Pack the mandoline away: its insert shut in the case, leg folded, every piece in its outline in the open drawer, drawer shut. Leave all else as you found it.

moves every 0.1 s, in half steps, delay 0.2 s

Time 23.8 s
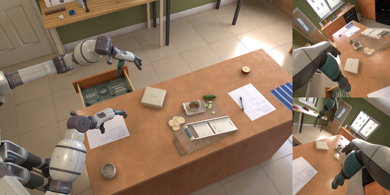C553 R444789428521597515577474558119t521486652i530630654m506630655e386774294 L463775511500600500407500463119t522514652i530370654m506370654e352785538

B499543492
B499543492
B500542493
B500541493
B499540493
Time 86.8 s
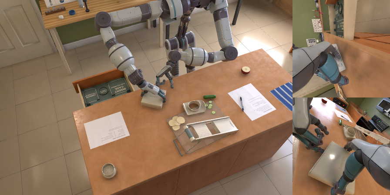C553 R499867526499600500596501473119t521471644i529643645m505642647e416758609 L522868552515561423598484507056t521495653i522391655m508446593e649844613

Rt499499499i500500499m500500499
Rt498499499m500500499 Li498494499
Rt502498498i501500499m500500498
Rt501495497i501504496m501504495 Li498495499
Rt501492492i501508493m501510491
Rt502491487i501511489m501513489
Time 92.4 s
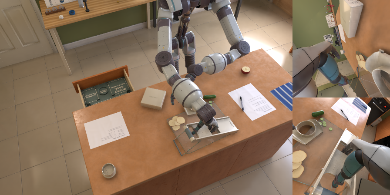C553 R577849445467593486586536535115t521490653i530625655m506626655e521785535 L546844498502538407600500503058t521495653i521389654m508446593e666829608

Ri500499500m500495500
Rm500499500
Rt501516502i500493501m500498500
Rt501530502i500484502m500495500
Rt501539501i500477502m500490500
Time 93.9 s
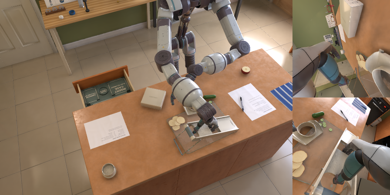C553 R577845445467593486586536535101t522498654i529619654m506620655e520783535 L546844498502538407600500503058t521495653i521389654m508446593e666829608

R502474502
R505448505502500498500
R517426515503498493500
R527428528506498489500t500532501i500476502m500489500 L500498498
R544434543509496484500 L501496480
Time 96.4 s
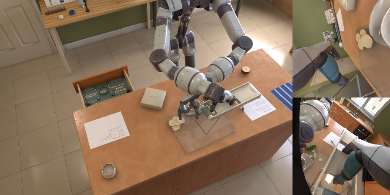C553 R603813467497600499589503545101t520498654i530619655m506620655e513779535 L558842468502538407600500503057t521495653i521389654m508446593e663808595

L569510537
L571504534
L571492534
L569484535t500501500
L567472533
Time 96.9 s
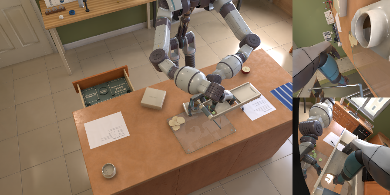C553 R602813468497600499589503545101t520498654i530619655m506620655e513779535 L576845477503538407600500503057t521495653i521389654m508446593e679811605

Rt503532501i499476501 L564464532
L560454528
L553448525
L542450519t500502500
L531458513
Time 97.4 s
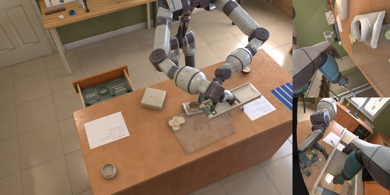C553 R603813468497600499589503544101t521498654i529619655m505619655e513779535 L592837485503537407600500503057t522495653i521389654m508446593e695804613

L520468509
L515470506
L513472504t499502499
L511470504
L511470504t498502499
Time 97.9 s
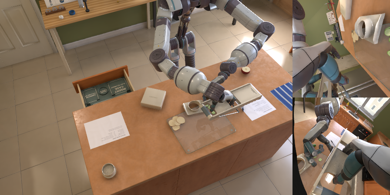C553 R602813467497600499590504544101t522498654i529619655m505619655e513779535 L598829488503538407600500503057t522495654i521389654m508446593e703796617

L509470505t498502500
Rt500533500m501489500 L509470503
L507476503
L504486501t499500500
hold
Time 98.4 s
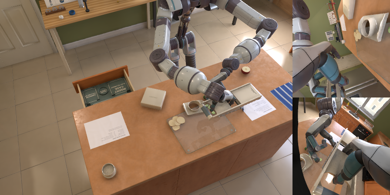C553 R602812468496600499590504544101t522498654i529619655m505619655e513779535 L601822489503538407600500503059t521496653i521389654m508446593e706789618

Rt498532501 L500496500
hold
Lt497500500
B498498499
B493492497
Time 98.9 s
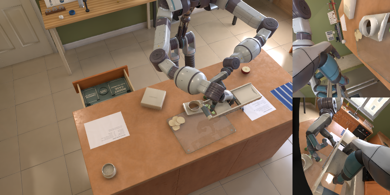C553 R602812468497600500590503544101t522498654i529619654m505619655e513779535 L601820489502538407600500503058t522496653i521389654m508446593e707788618

B486484494
B480477490
B474471487
Lt496501499 B471467486
L494498501500500498500 B470466486
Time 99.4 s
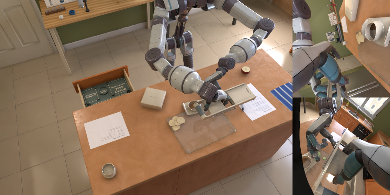C553 R591813469496600500590504542101t522498654i529619654m505619655e504779538 L589821491500538407600501501058t522495654i521389654m508446593e699788618

B473469487
Rt498533501i501477502 B477474489
B483480492
B490488495
hold
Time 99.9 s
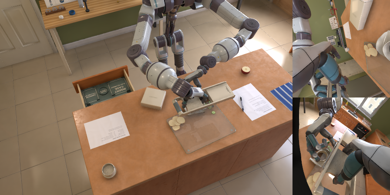C553 R559812475497600500592503538101t521498654i529619655m505619655e477779547 L559820496497537407600500497058t522495653i521389654m508446593e675789617

Lt496500500
hold
hold
hold
hold
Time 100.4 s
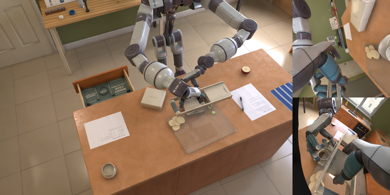C553 R558813475497600500593503538101t521498654i530619655m506620655e472779549 L557821496496537407600501496058t521495653i521389654m508446593e671789618

hold
hold
hold
hold
R500496500500500500500 L496506525500500500500
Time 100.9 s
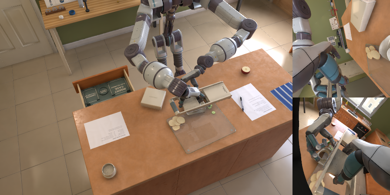C553 R556812475497600500593503538101t521498654i530619655m506620655e472779549 L556820497496537407600500496057t521495653i521389654m508446593e671789618

L496512549
R498498502 L512518567505494505500t497501500
R497494505 L539510564508486511500t501500500
R478486512 L573510560513476518500t503500500
R453480524t502532501 L603506553516468524500
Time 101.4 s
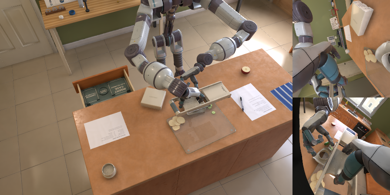C553 R556813475496600500593503538101t519498653i530619655m506620655e472779549 L558823506498539408600503499058t518496653i521389654m508446593e674796623

R423474536 L618502549519462527500
R404476545 L618500549519462529500t501500500
R394482547t504532501 L618500549519462529500
R395488549e395502540 L618502547519462529500
R397494548504498497500e398500546 L622502546521460529500
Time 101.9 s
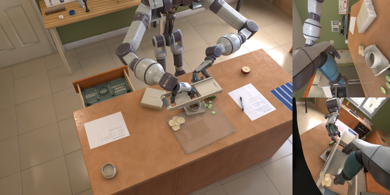C553 R541808482496600499593504538101t519498653i530619655m506620655e457780553 L585824519513554417593522529057t521495653i521389654m508446593e685811644

R395498549e401498550 L625502543521460529500
R395498549 L623500544521460527500e536492581
R393498549 L622502546521462527500e536486579
R393496549 L622500546521462529500e534480577
R395500549 L624502546521460529500e531478576
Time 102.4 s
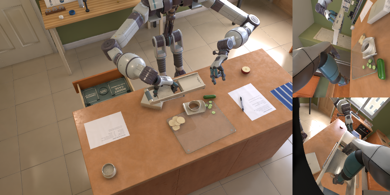C553 R515808495497600499592504538101t522498654i530619655m506619655e432780565 L616825532522572435571535562057t521495653i521389654m508446593e695814666

R397498548 L624502546519460529500e529472574
R395498549 L626500545519462527500
R395498549 L626504545521462529500
R395496549t499532500i499476501 L626500545521462529500
R394496547 L626502545521462529500
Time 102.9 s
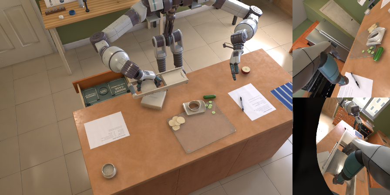C553 R489808507497600499592503538101t522498654i530619655m506619655e411777581 L647827544519588456537536586057t521495653i521389654m508446593e703808686

R394498547 L623502544521462527500
R394498547 L617502541521464525500
R397498548502498500500 L604502537518468523500e512464536
R397498548 L580500529513476518500
R397498548 L554502521510484510500
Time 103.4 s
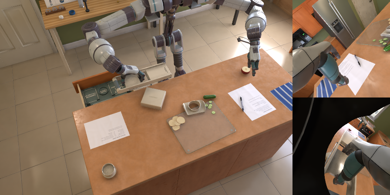C553 R462807519497600499592503539101t521497653i530619655m506619655e394771600 L677828556507597477500523597057t521495653i521389654m508446593e708799701

R397500548 L528500509505492505500
R396504546
R396512546t502533501i500477501 L500500500
R398520546e477466567
R403530547500500500500
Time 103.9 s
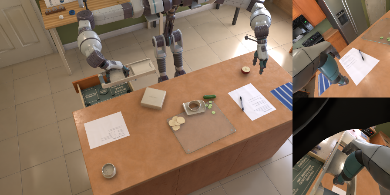C553 R436808531497600499592503539101t520497653i530618655m506619655e384760620 L686828559501598483488517598057t521495653i521389654m508446593e709795706

R406540545
R412552542
R417562539
R425574535
R432582532
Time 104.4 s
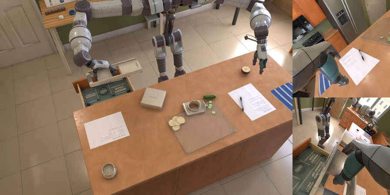C553 R413819542497600499592504540101t521497653i530618655m506619655e379752635 L686828560502598483488517598057t521495653i521389654m508446593e709795705

R444590528
R451594523
R463600519
R468604516
R476606514
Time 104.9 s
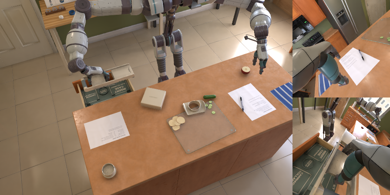C553 R397842549497600499592503540101t521497653i530618655m506619655e379750638 L686828559502598483488517598057t521495653i521389654m508446593e709795705

R478606512
R482608511
R481606509
R483602509
R485592509t503533501
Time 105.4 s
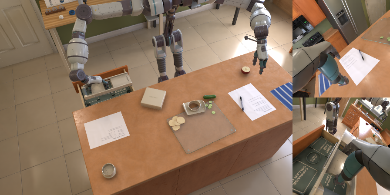C553 R391870552497600499592503539101t521497653i530618655m506619655e380756631 L686828559502598483488517598057t521495653i521389654m508446593e709795705

R489570508
R491548506
R496522503
hold
hold
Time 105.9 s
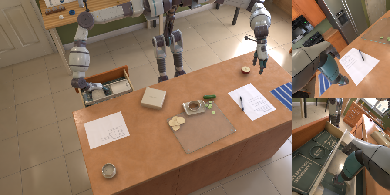C553 R388889553497600499592504539101t522497653i530618655m506619655e383764623 L686828559502598483488517598057t521495653i521389654m508446593e709795705

hold
hold
R506510485501500496500
R513522471
R520532462501500494500
R518534462501500496500
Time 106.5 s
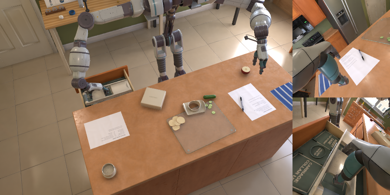C553 R388890553497600499592503539101t522497653i530618655m506619655e383765622 L686828559502598483488517598057t521495653i521389654m508446593e709795705

R514542473
R507550485
R503554495
R502552498500500498500
R500542500
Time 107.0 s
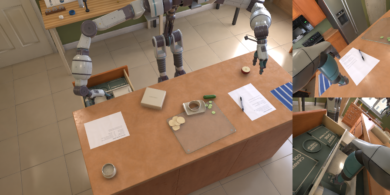C553 R392901545500600500592500540101t522497653i530618655m506619655e388775612 L686828559502598483488517598057t521495653i521389654m508446593e709795705

R500530500
R500524502
R502520502
R500512502
hold
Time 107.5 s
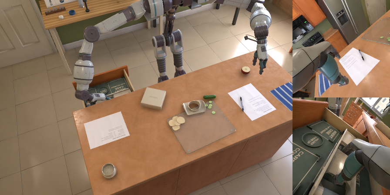C553 R392912545500600500592500539101t522497653i530618655m506619655e391782608 L686828559502598483488517598057t521495653i521389654m508446593e709795705

hold
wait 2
R500498500
hold
hold
R500498500500500500500t501533501m499490500
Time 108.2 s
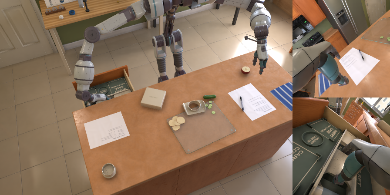C553 R392913545500600499592500540101t522497653i530618655m506619655e391782607 L686828559502598483488517598057t521495653i521389654m508446593e709795705

R500502500t500520502i500487501m499494500
Rt500503500i500498500m500499500
R500500500t500499500i500501500m501500500
Rm500501500 L500500500
Rm500501500
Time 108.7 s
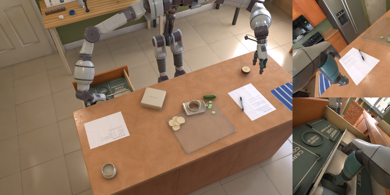C553 R392913545500600499592501539103t522496653i530619654m506620655e391782607 L686828559502598483488517598057t521495653i521389654m508446593e709795705

Rt500500501i500500501m500501500
Rt500497500i500503500m500504500
Rt500495500i500503501m500507500
Rt500495499i500505500m500505500
hold
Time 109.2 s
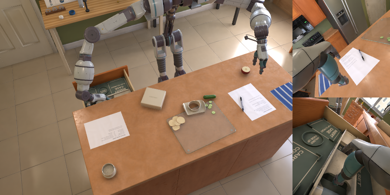C553 R392913545500600499592500539110t522492653i530622655m506623655e391783607 L686828559502598483488517598057t521495653i521389654m508446593e709795705

R500494500t500499500
R500478500
R498458500t500501500
R498438500502500500500
R504422499502502500500t500498499i500505498m500503499
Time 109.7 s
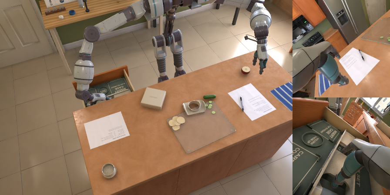C553 R392910545500600499592501540117t521488652i530625655m506627655e391781608 L686828559502598483488517598057t521495653i521389654m508446593e709795705

R512406500502508500500t500493498i500509497m500507498
R524398500500518500500t500491496i500512495m500510496
R545394502500536498500t500489494i500514493m500511494
R565392501500550498500t500488493i500513492m500511493
R575392501500556498500t499488492i500514491m500511492e473430582
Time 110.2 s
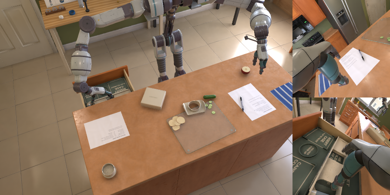C553 R395889545499600500595501532119t522482650i530632653m506635652e385769617 L686828559502598483488517598057t521495653i521389654m508446593e709795705

R581396496500556500500t500488492i500514489m500511491e481434576
R585402489500556500500t500490492i500514489m500512491
R590408480500554500500t500491492i500510491m500509493
R594414470500550502500m500506495
R597418463501548504500t500498497
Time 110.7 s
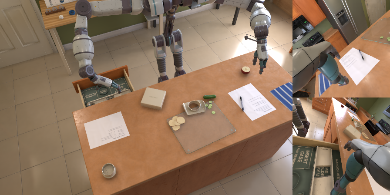C553 R415862544497600500599503484119t521464638i530652639m506652639e379750636 L686828560502598483488517598057t521495653i521389654m508446593e709795705

R599422461501546504500
R593430462501540504500
R576444469501532504500
R558456474500526502500
R551462477500522502500
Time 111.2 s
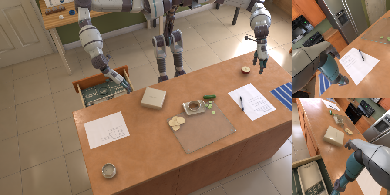C553 R438843535493600504585508448119t521460634i530655635m506656635e381739639 L687828559502598483488517598057t521495653i521389654m508446593e709795705

R549464479498522502500
R553468481498522502500
R553470481498522500500
R555472480498522500500
R556474482498522500500
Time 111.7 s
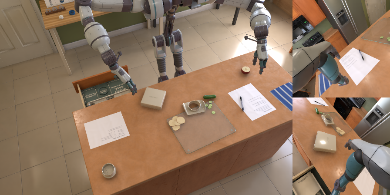C553 R451834530491599506572510432119t521460634i530655635m506656635e383735634 L686828559502598483488517598057t521495653i521389654m508446593e709795705

R558480484496520501500
R560486486496520499500
R563488487493520497500
R573494487493524497500e499552468
R595504488489528496500e500586453
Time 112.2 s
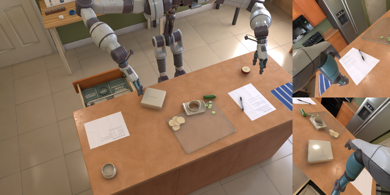C553 R465828526492600505558509419119t521460634i530655635m506656635e384737628 L686828559502598483488517598057t521495653i521389654m508446593e709795705

R616518488485534493500e506622438
R625532493480534489500
R618546500482538489500
R597564512488550492500e547670429
R570574520495562495500e557658433
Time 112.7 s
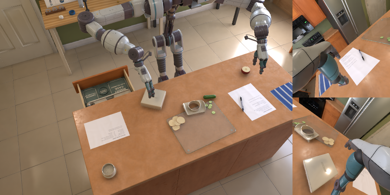C553 R491831522499600495534495406119t521460634i530656635m506656635e386760615 L687828559502598483488517598057t521495653i521389654m508446593e709794706

R531574529504566497500e554626450
R496570533511562502500
R477556530513548504500
R477538522511532504500
R486520513
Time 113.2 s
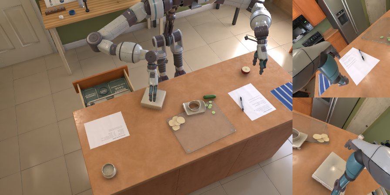C553 R501849528501600496482496402119t521460634i530656635m506656635e397794602 L687828559502599483488517598057t521495653i521389654m508446593e709795705

R495510505505504503500
hold
hold
R502518498
R503536493
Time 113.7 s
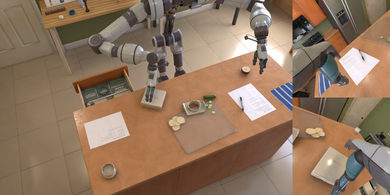C553 R499852530500600500473500404119t521460634i530656635m506656635e399798601 L687828559502598483488517598057t521495653i521389654m508446593e709795705

R505548493500502500500
R505546491
R503542495
R502536498
R500532500
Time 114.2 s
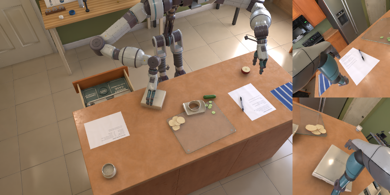C553 R500861528500600500472500404119t521460634i530656635m506656635e401803601 L686828559502598483488517598057t521495653i521389654m508446593e709795705

R500528500
hold
R500506500
R500500500
Rt500503504i500496503m500496503
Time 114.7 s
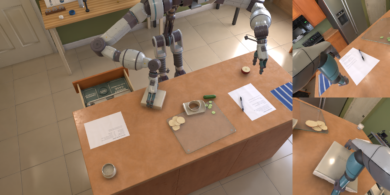C553 R500868528500600500472500404119t521460634i530656635m506656635e402806602 L686828559502598483488517598057t521495653i521389654m508446593e709795705

Rt500507507i500492507m500493506
Rt500510508i500489509m500490509
Rt500511508i500488509m500489509
Ri500501498m500489508
Rt500502502i500495502m500499499
R500504502502500500500t500505501i500489504m500497498
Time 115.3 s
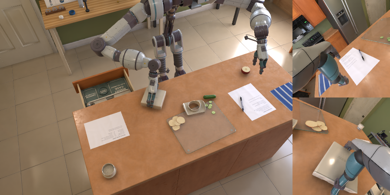C553 R500867528500600500472500404119t521468641i530648642m506648644e402806602 L686828559502598483488517598057t521495653i521389654m508446593e709795705

Rt500513505i500482508m500493499
R500496500t500517506i500483506m500492501
R500492500t500517507i499482507m500491504
R500484500t500521508
R500478500
